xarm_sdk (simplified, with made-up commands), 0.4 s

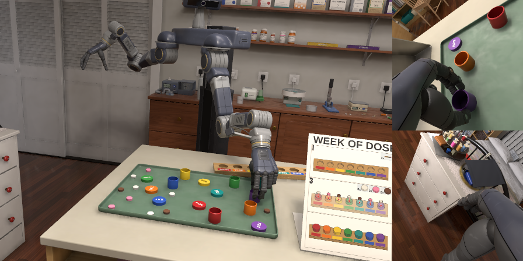R 420 -369 1101, 0 0 -100, 97 -26 0, 96, tips 15 -12 123, 21 106 124, 4 106 125, -13 107 122, -28 104 102. L 285 725 836, 0 0 -100, -52 -86 0, 32, tips 15 -20 125, 24 -68 126, 6 -67 126, -10 -40 66, -21 -39 59. Base. Camera 1013 1368 1290, -57 -77 -27, -81 58 7
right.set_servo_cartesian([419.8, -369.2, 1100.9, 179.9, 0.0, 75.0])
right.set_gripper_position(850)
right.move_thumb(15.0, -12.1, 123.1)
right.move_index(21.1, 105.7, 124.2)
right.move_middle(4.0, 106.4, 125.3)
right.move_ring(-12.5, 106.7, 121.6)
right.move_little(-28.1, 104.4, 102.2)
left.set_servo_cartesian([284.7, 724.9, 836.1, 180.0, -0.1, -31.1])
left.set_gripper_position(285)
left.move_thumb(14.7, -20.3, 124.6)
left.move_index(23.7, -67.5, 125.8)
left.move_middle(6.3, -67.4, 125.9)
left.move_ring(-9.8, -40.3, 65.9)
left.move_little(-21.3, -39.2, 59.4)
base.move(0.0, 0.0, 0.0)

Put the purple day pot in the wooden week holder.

right.set_servo_cartesian([419.9, -369.0, 1100.9, 180.0, 0.0, 75.0])
right.move_thumb(14.9, -12.0, 123.1)
right.move_index(21.1, 105.6, 124.3)
right.move_ring(-12.6, 106.7, 121.6)
left.set_servo_cartesian([284.3, 724.8, 842.1, 179.9, -0.1, -31.1])
left.set_gripper_position(126)
left.move_thumb(15.9, -39.9, 120.5)
left.move_index(23.0, -58.3, 123.7)
left.move_middle(6.4, -60.1, 122.2)
left.move_ring(-9.8, -40.3, 61.7)
left.move_little(-20.3, -39.2, 56.4)
